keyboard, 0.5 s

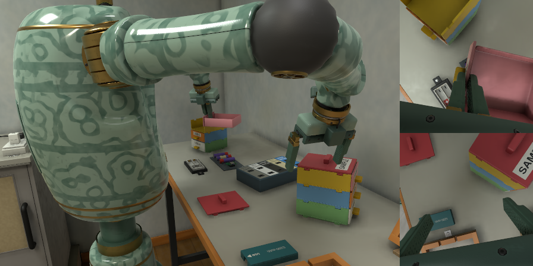R 244 254 656, -7 94 34, 97 -1 23, 110. L 22 262 1263, 14 95 27, 89 -1 -45, 6. Base. Camera 454, -1 25 97, 100 6 0

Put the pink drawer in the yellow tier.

L> a7 r13 w36 q20 x5
